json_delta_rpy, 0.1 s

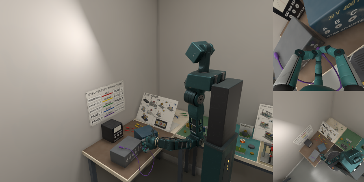R 332 230 67, 72 4 -70, -65 -33 -69, 0, tips 0 1 143, 10 6 150, -10 6 150. Base. Camera -456 961 867, 72 -62 -31, -67 -75 -4

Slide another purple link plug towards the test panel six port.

{"arm": {"position": {"x": 1.8, "y": -0.5, "z": -0.1}, "grip": 0.19}}
